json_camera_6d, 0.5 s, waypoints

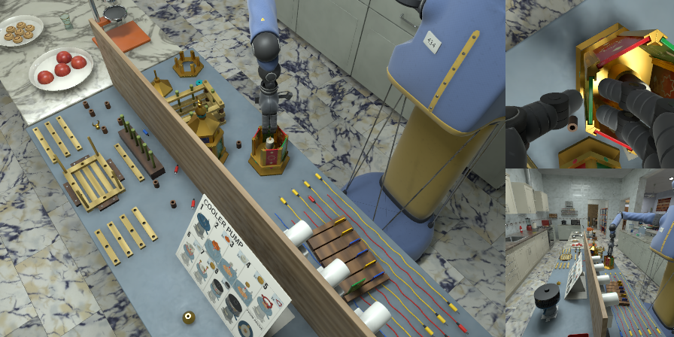R 59 -166 1619, 1 61 79, 6 79 -61, 14, tips 0 -19 176, 15 18 178, -15 18 178. Base. Camera 2202, 0 -56 -83
{"arm": {"position": [0.059, -0.166, 1.619], "rotation": [0.998, -0.057, 0.031, 0.064, 0.787, -0.614], "gripper": 0.014, "thumb": [0.000, -0.019, 0.176], "index": [0.015, 0.018, 0.178], "middle": [-0.015, 0.018, 0.178]}, "base": [0.000, 0.000, 0.000]}

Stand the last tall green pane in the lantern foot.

{"arm": {"position": [0.084, -0.148, 1.546], "rotation": [0.997, -0.076, 0.034, 0.081, 0.787, -0.612], "gripper": 0.018, "thumb": [0.000, -0.021, 0.176], "index": [0.015, 0.020, 0.178], "middle": [-0.015, 0.020, 0.178]}, "base": [0.000, 0.000, 0.000]}
